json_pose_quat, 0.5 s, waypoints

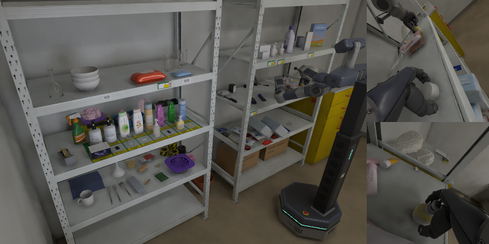R 645 -475 47, 17 -1 -98, -5 -100 0, 59, tips 15 10 124, 24 84 125, 6 84 125, -10 40 66, -22 39 59. L 604 -54 22, 17 5 -98, -27 96 0, 60, tips 15 -9 124, 24 -84 125, 6 -84 126, -10 -40 66, -21 -39 59. Base. Camera -832 1928 942, 75 -47 -47, -53 -85 0
{"right": {"position": [0.645, -0.475, 0.047], "rotation": [0.003, 0.996, -0.026, 0.087], "gripper": 0.059, "thumb": [0.015, 0.010, 0.124], "index": [0.024, 0.084, 0.125], "middle": [0.006, 0.084, 0.125], "ring": [-0.010, 0.040, 0.066], "little": [-0.022, 0.039, 0.059]}, "left": {"position": [0.604, -0.054, 0.022], "rotation": [0.087, -0.137, 0.987, 0.012], "gripper": 0.060, "thumb": [0.015, -0.009, 0.124], "index": [0.024, -0.084, 0.125], "middle": [0.006, -0.084, 0.126], "ring": [-0.010, -0.040, 0.066], "little": [-0.021, -0.039, 0.059]}, "base": [0.000, 0.000, 0.000]}

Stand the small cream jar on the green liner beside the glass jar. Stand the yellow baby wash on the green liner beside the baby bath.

{"right": {"position": [0.645, -0.475, 0.048], "gripper": 0.042, "thumb": [0.015, 0.018, 0.124], "index": [0.024, 0.075, 0.125], "middle": [0.006, 0.074, 0.125], "little": [-0.021, 0.039, 0.059]}, "left": {"gripper": 0.041, "thumb": [0.015, -0.018, 0.124], "index": [0.024, -0.075, 0.125], "middle": [0.006, -0.073, 0.126], "ring": [-0.010, -0.040, 0.067]}}
